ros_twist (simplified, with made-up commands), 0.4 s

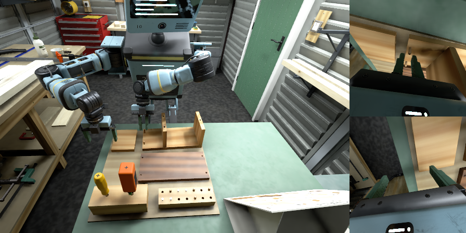R 485 -263 879, 0 1 -100, 0 100 1, 110. L 399 -79 866, 46 0 -89, 0 100 0, 19. Base. Camera 1045 13 1461, -78 8 -63, 7 100 4

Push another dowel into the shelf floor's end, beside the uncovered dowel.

right_twist: {linear: {x: 0.000, y: 0.000, z: 0.000}, angular: {x: 0.00, y: 0.00, z: 0.00}}
right_gripper: {position: 0.110}
left_twist: {linear: {x: 0.002, y: -0.029, z: 0.007}, angular: {x: 0.02, y: 1.09, z: 0.00}}
left_gripper: {position: 0.019}
cmd_vel: {linear: {x: 0.000, y: 0.000}, angular: {z: 0.000}}
